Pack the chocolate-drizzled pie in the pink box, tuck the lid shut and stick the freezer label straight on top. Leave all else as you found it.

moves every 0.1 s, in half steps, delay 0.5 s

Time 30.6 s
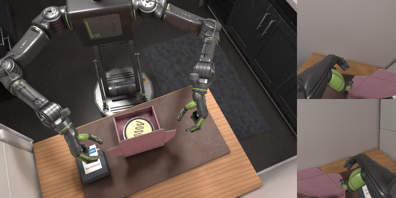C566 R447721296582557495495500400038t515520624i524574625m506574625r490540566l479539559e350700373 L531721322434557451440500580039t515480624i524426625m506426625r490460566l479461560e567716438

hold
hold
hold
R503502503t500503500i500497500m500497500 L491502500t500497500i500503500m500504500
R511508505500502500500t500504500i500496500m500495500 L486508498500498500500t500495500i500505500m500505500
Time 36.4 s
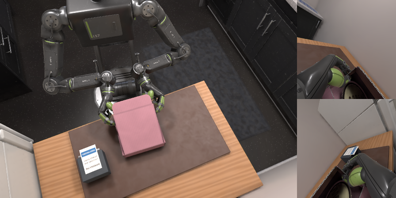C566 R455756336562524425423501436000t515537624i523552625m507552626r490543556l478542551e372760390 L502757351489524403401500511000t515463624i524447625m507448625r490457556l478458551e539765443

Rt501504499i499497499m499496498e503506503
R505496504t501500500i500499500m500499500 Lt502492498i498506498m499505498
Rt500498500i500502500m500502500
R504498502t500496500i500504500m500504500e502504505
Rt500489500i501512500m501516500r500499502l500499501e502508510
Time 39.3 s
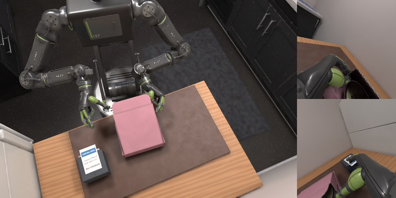C566 R439743339568551448449483416096t515488623i523606624m507606625r490540566l479539559e348749391 L501758351488524404401500513000t515463624i523448625m506448625r490457556l478458551e539766446

R538472504505476528500
R537472505505476528500
R537472505505478528500
R540476504505478528500e548454466 Lt502492498i499507497m500504498
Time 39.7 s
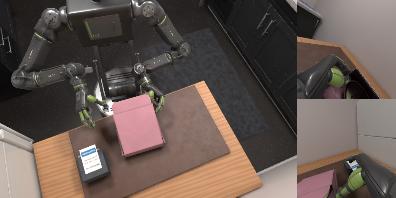C566 R440736338563567461469477408096t515488623i523606624m507606625r490540566l479539559e346738385 L501758351488524404401500513000t515463624i523448625m506448625r490457556l478458551e539766446

R544482504505476528500e549452469
R550490507505476528500
R556498507505478528500
R558502508503478528500
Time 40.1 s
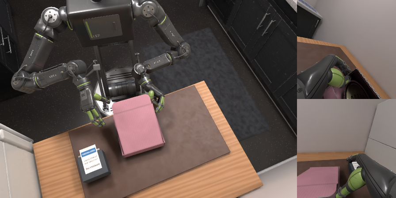C566 R449730339551583476493476403096t515488623i523606624m507606625r490540566l479539559e355726374 L501758351488524404401500513000t515463624i523448625m506448625r490457556l478458551e539766446

R560502507503476528500
R560504509505476528500
R560504509505478528500e574462491
R556504507504478526500e570458496
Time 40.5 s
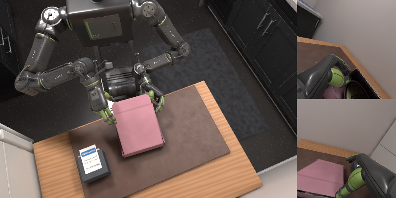C566 R458729340537592487513481403096t515488623i523606624m507606625r490540566l479539559e364719369 L501758351488524404401500513000t516463624i524448624m507448625r490457556l478458551e539766446

R551502507503480523500e564462500
R539502506503484519500e549476502
R524500506501490512500e536486503 Lm499503499
R509498504500496504500 L497498501
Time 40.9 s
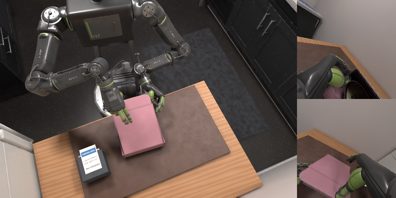C566 R472731342515599496535491407096t515488623i523606624m507606625r490540566l479539559e384710365 L502758351488524404401500513000t516464624i524449624m507448625r490457556l478458551e539766446

hold
hold
R497506501
R497516501
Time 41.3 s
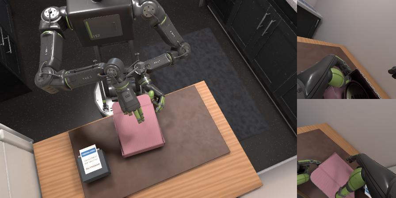C566 R481731343501600500547499412096t515488623i523606624m507606625r490540566l479539559e395704365 L502758351488524404401500513000t516464624i524449624m507448625r490457556l478458551e539766446

R496526505
R496534509
R497536512
R494534513
